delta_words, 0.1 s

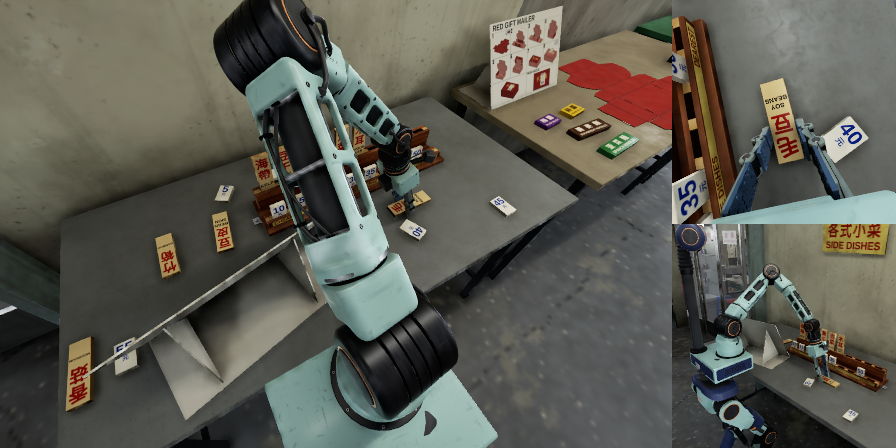R 200 635 562, 30 94 17, 48 1 -88, 41. Base. Camera 1460, 0 80 60, 100 0 0

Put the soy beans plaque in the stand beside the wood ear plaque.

R up 5 tipaway 0 close 11 B500500500
